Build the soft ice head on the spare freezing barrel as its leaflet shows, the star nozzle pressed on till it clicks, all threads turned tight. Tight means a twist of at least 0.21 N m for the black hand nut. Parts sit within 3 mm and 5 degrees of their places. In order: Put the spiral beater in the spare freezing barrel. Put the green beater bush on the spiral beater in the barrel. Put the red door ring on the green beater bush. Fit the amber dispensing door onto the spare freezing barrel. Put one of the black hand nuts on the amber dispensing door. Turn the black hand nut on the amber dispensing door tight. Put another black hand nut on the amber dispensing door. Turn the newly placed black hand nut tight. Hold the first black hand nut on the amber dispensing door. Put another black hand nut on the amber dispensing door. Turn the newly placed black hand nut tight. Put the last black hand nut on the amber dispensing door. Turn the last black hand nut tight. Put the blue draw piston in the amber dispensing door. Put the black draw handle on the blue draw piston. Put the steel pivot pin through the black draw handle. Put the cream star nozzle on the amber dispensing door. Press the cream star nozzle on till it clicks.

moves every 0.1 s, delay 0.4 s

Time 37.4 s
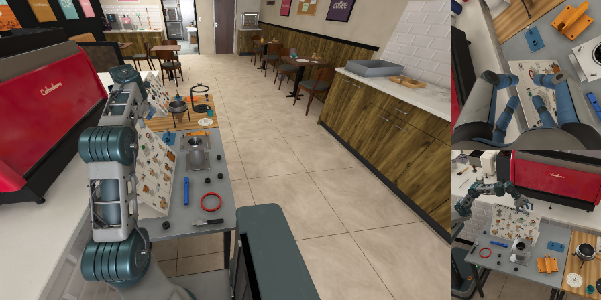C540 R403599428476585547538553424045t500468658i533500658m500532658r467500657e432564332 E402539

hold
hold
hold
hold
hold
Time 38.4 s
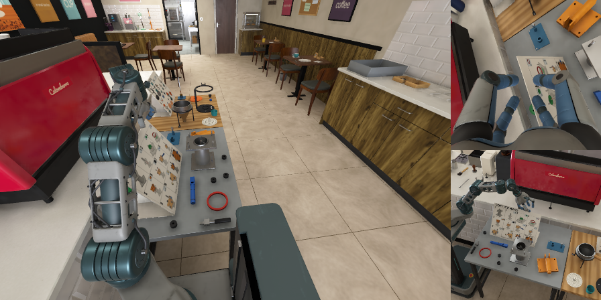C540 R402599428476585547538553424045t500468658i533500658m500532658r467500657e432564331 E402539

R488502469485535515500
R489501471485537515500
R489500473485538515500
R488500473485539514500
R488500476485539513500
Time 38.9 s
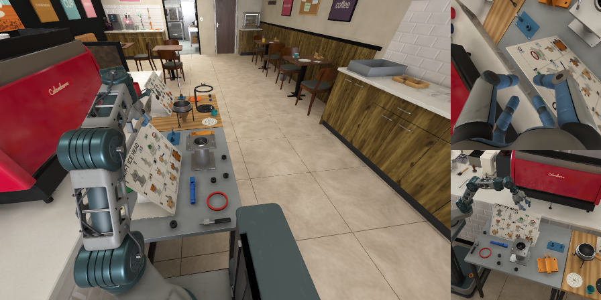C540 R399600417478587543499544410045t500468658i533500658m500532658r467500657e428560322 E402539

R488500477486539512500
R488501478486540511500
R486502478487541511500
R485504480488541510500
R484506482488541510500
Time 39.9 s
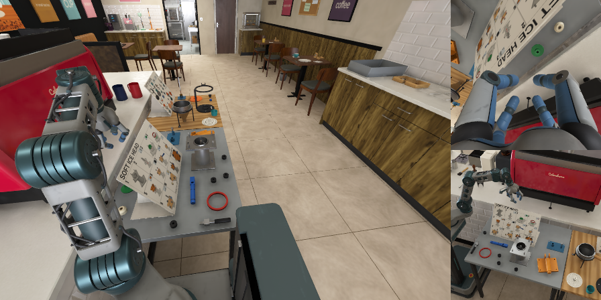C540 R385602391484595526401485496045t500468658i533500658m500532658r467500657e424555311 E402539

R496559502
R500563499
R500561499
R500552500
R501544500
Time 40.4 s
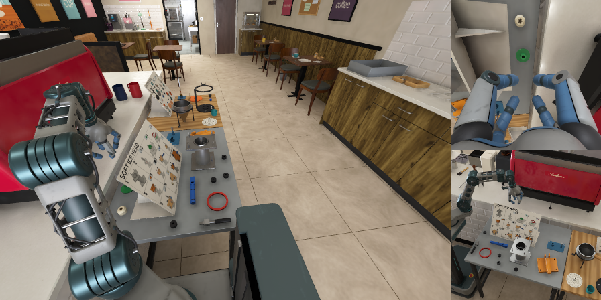C540 R377621389489598517422481559045t500468658i533500658m500532658r467500657e416559313 E402539

R501539500
R500535500
R500521499
R501507499
hold
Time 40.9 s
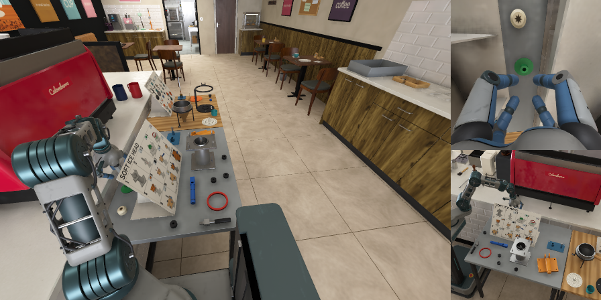C540 R377648389489598517422481559045t500468658i533500658m500532658r467500657e413561316 E402539

hold
R496511507493500495500
R494523512486500491500
R494532512486500492500
R496532507492500495500
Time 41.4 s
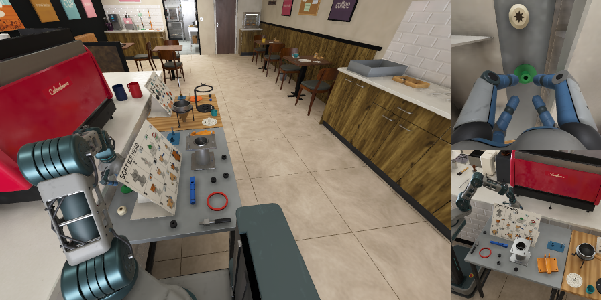C540 R377657389489598518421481559045t500468658i533500658m500532658r467500657e412563318 E402539

R498526502497500498500
R499520501
R500511500
hold
hold
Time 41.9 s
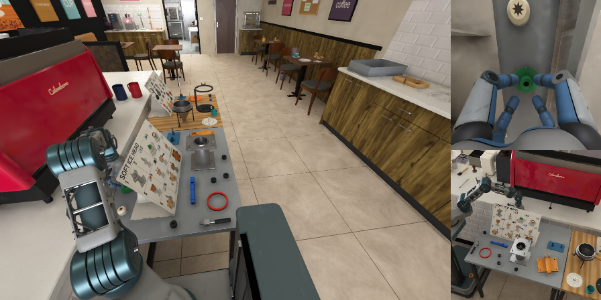C540 R375669392500600501420499561045t500468658i533500658m500532658r467500657e406575333 E402539

hold
Rt500507500i493500500m500493500r505500501
Rt500513500i487500500m500487500r511500501
Rt500514499m500487499r511500500
Rt500513499i487500499m500487499r513500499
Rt500502499i497500499m500499499r512500499
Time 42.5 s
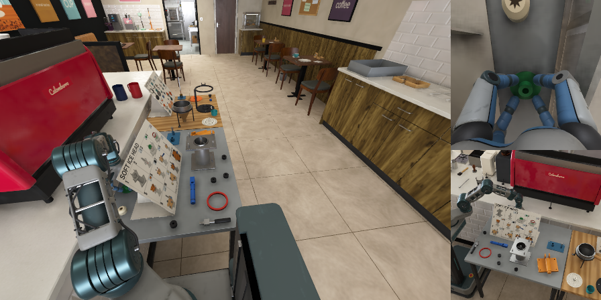C540 R375674392500600500420500561045t500468658i533500658m500532658r467500657e405578335 E402539

Rt500506496i491500495m500490495r507500496
Rt500512493i483500491m500481490r514500492
Rt500512494r512500492
Rt500511495i484500492m500483491
hold
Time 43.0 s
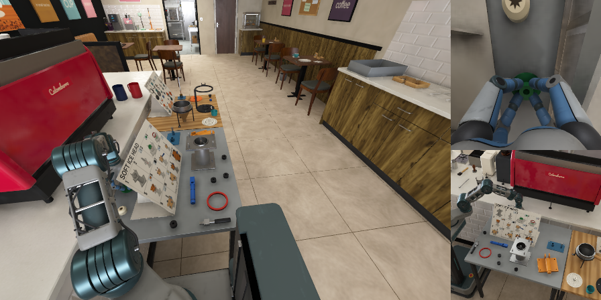C540 R375674392500600500420500560023t500480659i522500659m500522659r479500658e405578335 E402539

hold
R500481500
R500463500
R501454500i483500491m500482491r513500493
R500454500t500513494i481500490m501480490r515500492
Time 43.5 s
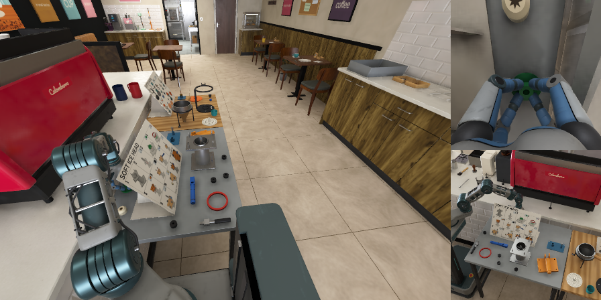C540 R375674392500600500420500560021t500481657i521500657m500521657r480500657e405578335 E402539

R500449501t500514493i479500489m501478489r517500491
R500442501t500515492i478500488m501477487r518500490
R501438500
R500437499
R499436500
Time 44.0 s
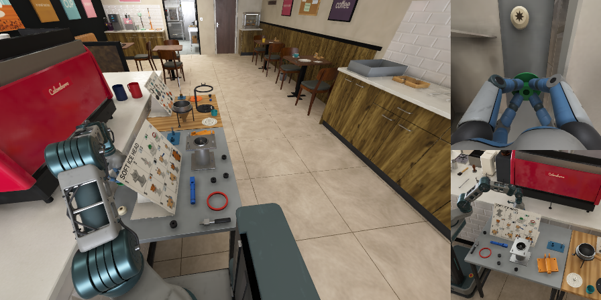C540 R375657392500600501420500561021t500481657i521500657m500521657r480500656e408572331 E402539

R502437500500501501500e500506510
R515441499506505503500
R528448495513509507500
R544457492515510508500t500512494i481500490m501480489r514500492
R554467492514510506500t500510495i483500491m501482491r512500494
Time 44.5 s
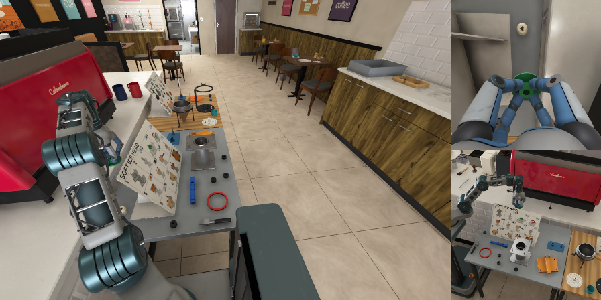C540 R375624392500600501420499560021t500481657i520500657m500521657r481500656e410568330 E402539

R560478493511512504500t500512494i481500490m501480490r514500493e538478455
R562484490508514503500t500514493i479500488m501478488r517500491e533486460
R564490487505514501500i478500488m501477488r518500491
R562497485502514500500m501477488
R561503482500515499500m501477488
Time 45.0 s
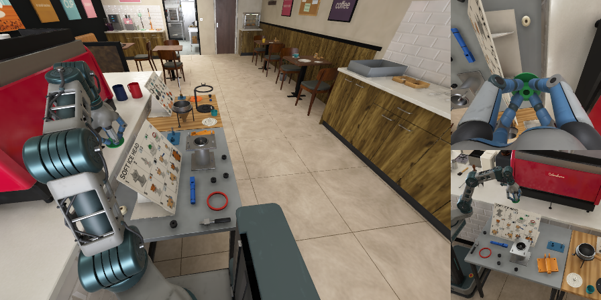C540 R391599391491597521431479569021t500481657i521500657m500521657r480500656e423556313 E402539

R561508481498516499500m501477488
R558515478495515499500m501477488
R555521477493515499500m501477487
R551528477491515500500m501477487
R545533477489515500500m501477487
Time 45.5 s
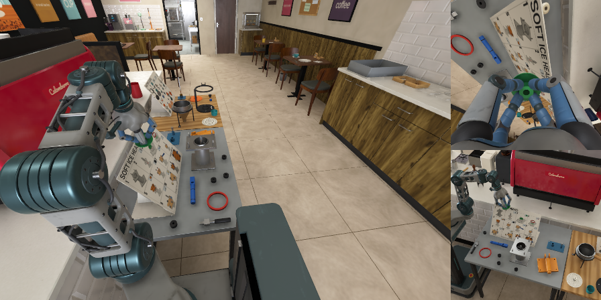C540 R424595384496595532451470582021t500481657i520500657m500520657r481500656e436551293 E402539

R536536482488513501500m502477487
R527536487489510501500m502477487
R519533491490506501500m502477487
R512526494492504501500m502477487
R505515497496502501500m502477487
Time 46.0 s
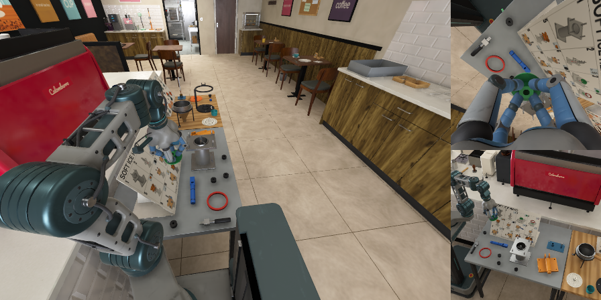C540 R452608371503598521476481595021t500481657i520500657m500520657r481500656e439552287 E402539

Rm502477487
Rt500510496i484501492m502483492r511501495
R500499500m502483492
Rm502483492
Rm502483491 B493500500
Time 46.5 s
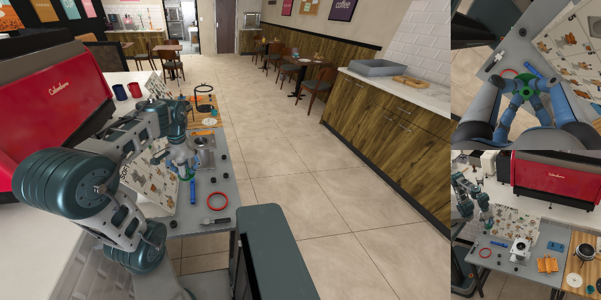C540 R462623366502600505487495599021t500481657i520500657m500520657r481500656e441552294 E402539

Rm502483491 B482500500
Rm502483491 B469500501
Rm502483491 B458500501
Rm502483491 B449500501
Rm502483492 B443500501
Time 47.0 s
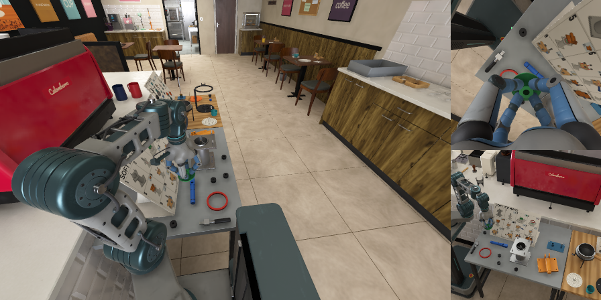C540 R462623366502600505487495599021t500481657i520500657m500521657r480500656e442552294 E402539

Rm502483492 B439500501
Rm502483492 B438500501
Rm502483491 B439500501
Ri484501492m502483491 B443500500
Ri484501492m502483491 B450500500
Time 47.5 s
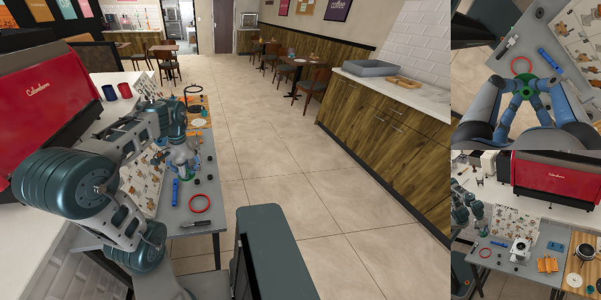C540 R462623366502600505487495599021t500481657i520500657m500521657r480500656e441552294 E402539

Ri484501492m502483492 B460500500
Ri484501492m502483492 B472500500
Rm502483492 B484500500
Rm502483492 B494500501
Ri484501492m502483492 B498500504
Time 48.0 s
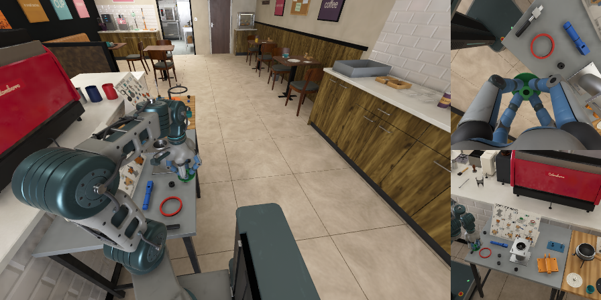C540 R461623366501600505487495599021t500481657i520500657m500521657r480500656e440552294 E402539

Ri484501492m502483491 B496500510
Ri484501492m502483491 B492500518
Ri484501492m502483491 B490500524
Ri484501492m502483492 B487499530
R499500500i484501492m502483492 B484499535
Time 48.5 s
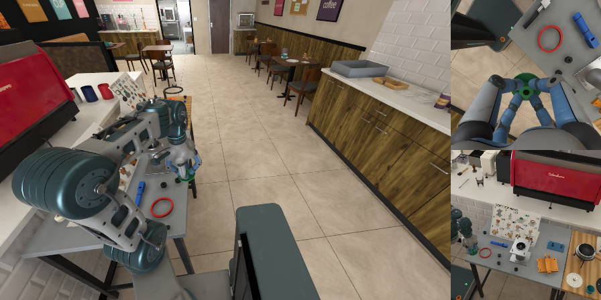C540 R462623366502600505487495599021t500481657i520500657m500521657r480500656e441552294 E402539

Ri484501492m502483492 B482499540
Ri484501492m502483491r511501495 B480499545
Ri484501492m502483491 B477499551
Ri484501492m502483491r511501495 B475498556
Ri484501492m502483492r511501495 B473498561
